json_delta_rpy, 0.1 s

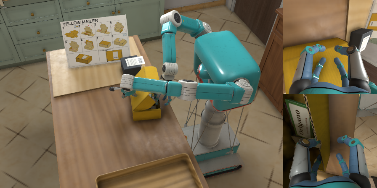R 433 93 54, 26 17 -95, -60 80 -3, 56, tips 0 -34 123, 34 0 123, 0 35 123, -34 0 123. L 604 41 128, -10 -52 -85, 63 -70 34, 36, tips 0 25 123, 25 0 123, 0 -25 123, -25 0 123. Base. Camera 792 1161 1329, -15 -66 -73, -97 24 -2

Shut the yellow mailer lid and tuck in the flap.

{"right": {"position": {"x": -1.6, "y": -0.2, "z": -5.0}, "rotation": {"roll": 0.0, "pitch": 0.4, "yaw": 0.0}}}
